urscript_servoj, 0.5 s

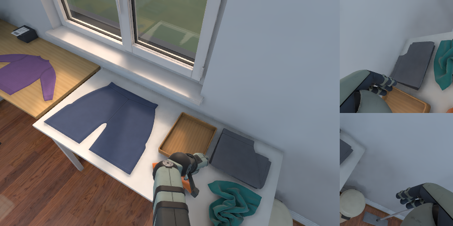R joints 146 3 48 86 51 -22 -6, 562 -36 330, 0 0 -100, 100 0 0, 81, tips 13 -10 103, 18 89 104, 3 89 105, -11 90 102. L joints 170 -2 -53 122 -39 -20 -25, 404 390 309, 0 0 -100, -100 0 0, 81, tips 13 10 103, 18 -89 104, 3 -89 105, -11 -90 102. Torso joints 694. Base. Camera 125 263 1028, 40 45 -80, 80 -59 7
servoj([2.5542, 0.0520, 0.8458, 1.5039, 0.8838, -0.3795, -0.1109]) # right
rq_move(0) # right
set_thumb([0.013, -0.010, 0.103]) # right
set_index([0.018, 0.089, 0.104]) # right
set_middle([0.003, 0.089, 0.105]) # right
set_ring([-0.011, 0.090, 0.102]) # right
servoj([2.9640, -0.0287, -0.9217, 2.1292, -0.6882, -0.3544, -0.4372]) # left
rq_move(0) # left
set_thumb([0.013, 0.010, 0.103]) # left
set_index([0.018, -0.089, 0.104]) # left
set_middle([0.003, -0.089, 0.105]) # left
set_ring([-0.011, -0.090, 0.102]) # left
set_torso([0.694])
set_base([0.000, 0.000, 0.0000])

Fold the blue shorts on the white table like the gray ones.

servoj([2.5565, 0.0518, 0.8478, 1.5073, 0.8852, -0.3791, -0.1081]) # right
servoj([2.9654, -0.0289, -0.9227, 2.1296, -0.6886, -0.3556, -0.4379]) # left
set_base([-0.018, 0.039, -0.0140])
